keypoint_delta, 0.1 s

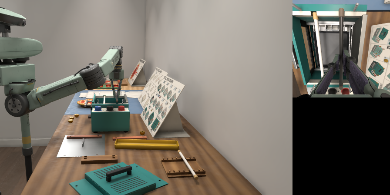R -166 311 1602, 0 100 0, 99 0 13, 9. Base. Camera 473, 0 20 98, 100 -2 0

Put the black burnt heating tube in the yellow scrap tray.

R501481499504500501495500499 B500500500
